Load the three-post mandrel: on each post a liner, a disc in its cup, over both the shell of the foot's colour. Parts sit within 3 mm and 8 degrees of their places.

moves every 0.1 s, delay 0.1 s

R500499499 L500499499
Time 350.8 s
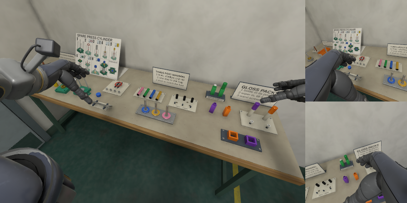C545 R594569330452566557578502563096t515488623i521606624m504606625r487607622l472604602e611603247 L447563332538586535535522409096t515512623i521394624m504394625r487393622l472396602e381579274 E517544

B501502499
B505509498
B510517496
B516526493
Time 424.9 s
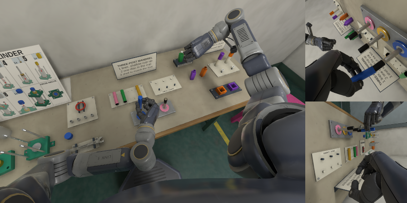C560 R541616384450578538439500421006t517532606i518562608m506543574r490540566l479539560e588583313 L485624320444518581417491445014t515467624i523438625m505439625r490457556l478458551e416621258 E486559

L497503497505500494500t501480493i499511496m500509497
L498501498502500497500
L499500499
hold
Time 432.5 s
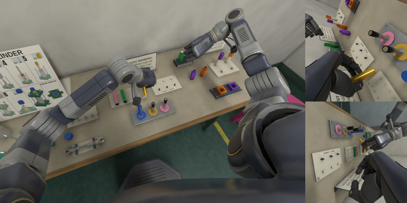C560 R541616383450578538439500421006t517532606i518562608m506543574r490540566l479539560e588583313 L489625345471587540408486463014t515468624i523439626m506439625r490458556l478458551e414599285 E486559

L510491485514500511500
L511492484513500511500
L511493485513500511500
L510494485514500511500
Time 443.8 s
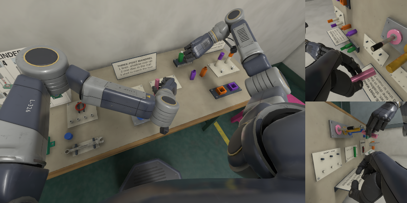C560 R541616383450578538439500421006t517532606i518562608m506543574r490540566l479539560e588583313 L507616336446543572416474453014t514467624i524439626m506438625r490457556l478458551e444560305 E486559

L526512493513500510500
L522511494512501508500e541510493
L516509494509501506500t504479493
L508506496504500504500
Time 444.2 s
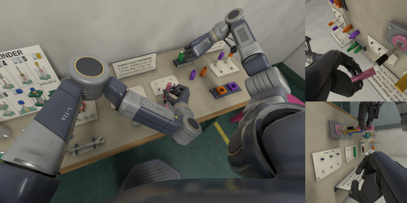C560 R541616383451578539439500421006t517532606i518562608m506543574r490540566l479539560e588583313 L517620334442520579420471448014t514467624i524439626m506438625r490457556l478458551e463565302 E486559

hold
hold
L499499499
hold
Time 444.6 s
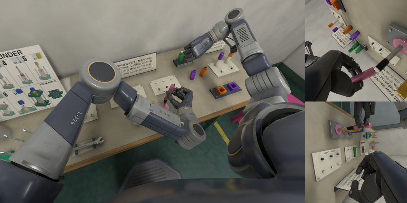C560 R541616384450578539439500421006t517532606i518562608m506543574r490540566l479539560e588583313 L519621333441517579420470447014t515468624i524439626m506439624r490457556l478458551e464566302 E486559

L499501499501500498500
L498504500501500497500
L497504499501500498500
L497502499
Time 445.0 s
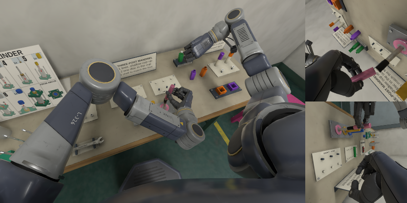C560 R541616384450578539439500421006t517532606i518562608m506543574r490540566l479539560e588583313 L518622333442518579420473447014t515468624i524439626m506439624r490457556l478458551e464567302 E486559

L497501498
L497500497
L496500496502500496500
L495501496505500491500
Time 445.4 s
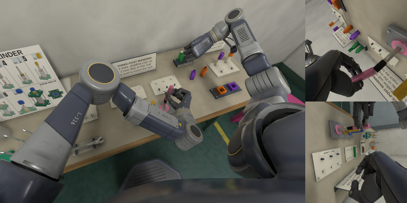C560 R541616384450578539439500421006t517532606i518562608m506543574r490540566l479539560e588583313 L517622333442518579419474447014t515468624i524439626m506439624r490457556l478458551e463567302 E486559

L494502496507500489500
L495502496508500489500
L495502496507500490500e499506499
L496503496507500491500e500505499
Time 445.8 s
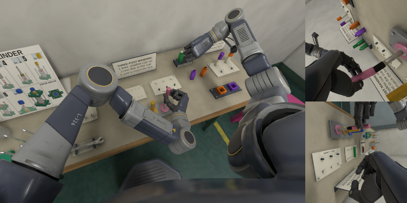C560 R541616384450578538439500421006t517532606i518562608m506543574r490540566l479539560e588583313 L516624332445519581417494445014t515468624i524439626m506439624r490457556l478458551e461571302 E486559

L497503497505500494500
hold
hold
hold
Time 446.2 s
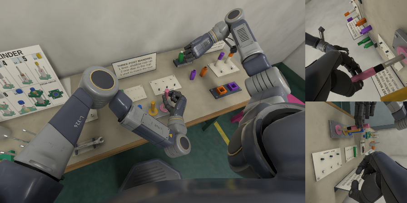C560 R541616384450578538439500421006t517532606i518562608m506543574r490540566l479539560e588583313 L515625331446519582417503445014t515468624i524439626m506439624r490457556l478458551e461572302 E486559

L500506499
L500512499
L499518498
L499521499500500499500
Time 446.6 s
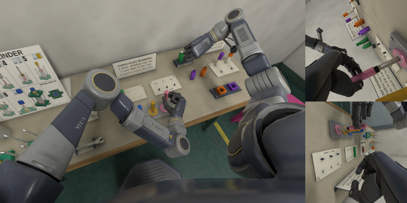C560 R541616384450578539439500421006t517532606i518562608m506543574r490540566l479539560e588583313 L515630331446519582417502445014t515468624i524439626m506439624r490457556l478458551e462576301 E486559

L499521499
L500519499e505510496
L500516498t504478492m499508497e506508496
L499512498t503483494i499509497m500506498
